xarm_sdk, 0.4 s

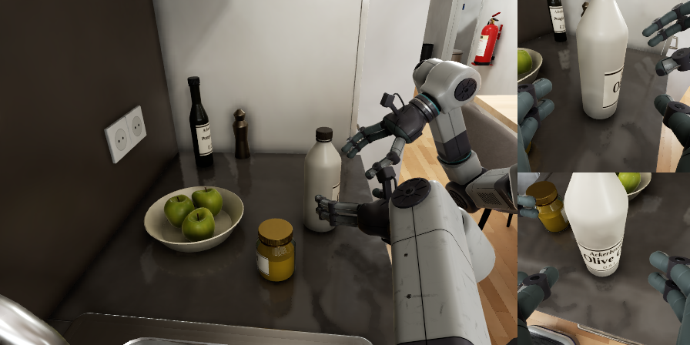R 435 -369 149, 74 22 -64, 29 -96 0, 92, tips 0 -55 145, 12 54 147, -12 54 146. L 467 -242 130, 40 -87 -29, -91 -42 -1, 103, tips 0 61 145, 12 -59 147, -12 -60 147. Camera 550 315 492, 14 -87 -48, -99 -13 -4
right.set_servo_cartesian([435.0, -369.2, 149.4, 179.6, -50.4, 17.4])
right.set_gripper_position(617)
right.move_thumb(0.0, -54.8, 145.5)
right.move_index(11.5, 53.6, 146.6)
right.move_middle(-11.5, 54.0, 146.3)
left.set_servo_cartesian([466.8, -242.3, 130.2, -178.9, -73.1, -66.2])
left.set_gripper_position(696)
left.move_thumb(0.0, 60.8, 145.1)
left.move_index(11.5, -59.4, 146.8)
left.move_middle(-11.5, -59.7, 146.7)

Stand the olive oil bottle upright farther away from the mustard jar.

right.set_servo_cartesian([487.1, -348.8, 133.4, 179.6, -50.5, 17.4])
right.set_gripper_position(526)
right.move_thumb(0.0, -48.4, 146.0)
right.move_index(11.5, 49.1, 147.1)
right.move_middle(-11.5, 48.6, 146.8)
left.set_servo_cartesian([467.0, -242.4, 130.0, -178.9, -73.1, -66.1])
left.set_gripper_position(698)
left.move_thumb(0.0, 61.3, 145.1)
left.move_index(11.5, -59.1, 146.7)
left.move_middle(-11.5, -60.1, 146.7)
